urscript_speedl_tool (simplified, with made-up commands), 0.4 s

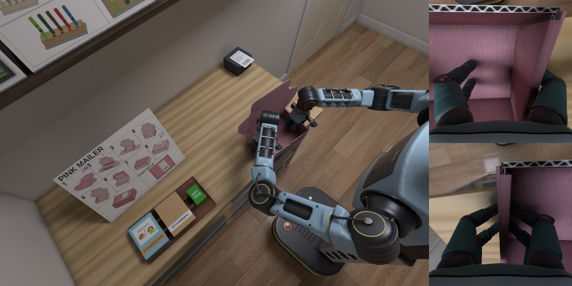R 308 951 570, 2 100 8, -82 6 -57, 7, tips 19 -5 129, 19 19 129, -19 18 129, -19 -4 129. L 142 955 455, -3 100 -4, -82 -5 -57, 80, tips 18 49 131, 19 -47 131, -19 -54 131, -19 49 131. Base. Camera 1774, -7 89 45, 100 8 0

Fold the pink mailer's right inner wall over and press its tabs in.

right: speedl(in_tool([0.000, -0.008, -0.004, 0.01, 0.00, 0.01]), a=5)
right: rq_move(255)
right: set_thumb([0.000, 0.015, -0.006])
right: set_index([0.000, -0.021, -0.008])
right: set_middle([0.000, -0.020, -0.008])
right: set_ring([0.000, 0.020, -0.013])
left: speedl(in_tool([-0.001, 0.003, -0.049, 0.00, 0.00, 0.00]), a=5)
left: rq_move(99)
left: set_thumb([0.000, -0.028, 0.002])
left: set_index([0.000, 0.023, -0.001])
left: set_middle([0.000, 0.030, 0.002])
left: set_ring([0.000, -0.029, 0.000])
set_base([0.000, 0.000, 0.000])
